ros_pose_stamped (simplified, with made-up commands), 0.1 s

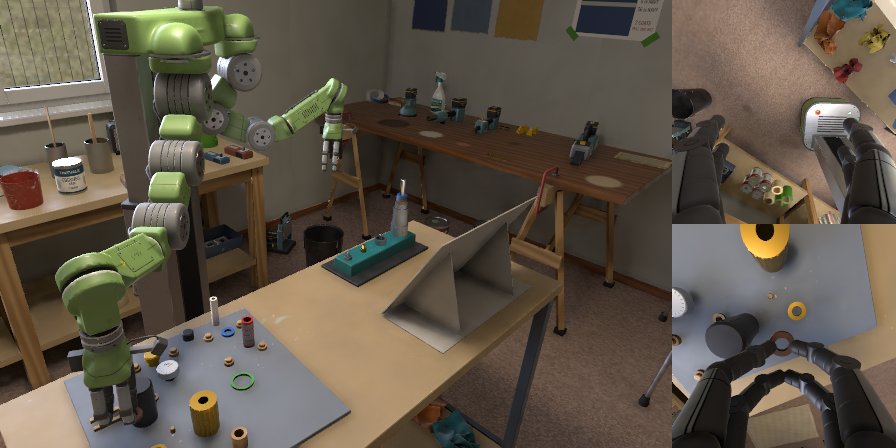R 166 -756 102, 0 -1 -100, 43 -90 1, 14, tips 19 -15 147, 18 15 146, -18 6 143, -18 -5 144. L 345 400 168, 0 0 -100, 0 -100 0, 126, tips 18 74 147, 18 -74 147, -18 -74 147, -18 74 147. Base. Camera 597 -1294 751, -12 89 -44, 99 15 2
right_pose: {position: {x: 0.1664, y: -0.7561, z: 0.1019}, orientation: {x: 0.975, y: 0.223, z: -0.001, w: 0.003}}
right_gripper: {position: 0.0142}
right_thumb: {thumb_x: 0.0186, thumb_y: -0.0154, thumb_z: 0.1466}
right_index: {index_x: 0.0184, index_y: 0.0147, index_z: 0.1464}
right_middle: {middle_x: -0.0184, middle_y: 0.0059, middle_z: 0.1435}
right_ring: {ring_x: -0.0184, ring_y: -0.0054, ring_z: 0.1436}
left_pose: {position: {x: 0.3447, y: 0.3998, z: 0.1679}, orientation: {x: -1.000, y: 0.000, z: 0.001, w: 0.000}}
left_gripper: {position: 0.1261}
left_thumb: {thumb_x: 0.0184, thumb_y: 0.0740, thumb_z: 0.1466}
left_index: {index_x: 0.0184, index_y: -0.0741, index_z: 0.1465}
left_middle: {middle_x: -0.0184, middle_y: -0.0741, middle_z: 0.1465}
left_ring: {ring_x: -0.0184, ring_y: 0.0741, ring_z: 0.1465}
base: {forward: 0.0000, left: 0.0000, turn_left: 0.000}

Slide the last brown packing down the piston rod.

right_pose: {position: {x: 0.2160, y: -0.7336, z: 0.1379}, orientation: {x: 0.975, y: 0.223, z: -0.001, w: -0.001}}
right_gripper: {position: 0.0000}
right_thumb: {thumb_x: 0.0187, thumb_y: -0.0015, thumb_z: 0.1406}
right_index: {index_x: 0.0184, index_y: -0.0053, index_z: 0.1374}
right_middle: {middle_x: -0.0184, middle_y: -0.0049, middle_z: 0.1384}
right_ring: {ring_x: -0.0184, ring_y: 0.0053, ring_z: 0.1385}
left_pose: {position: {x: 0.3450, y: 0.3997, z: 0.1678}, orientation: {x: -1.000, y: 0.000, z: 0.000, w: 0.000}}
base: {forward: -0.0001, left: -0.0001, turn_left: 0.000}
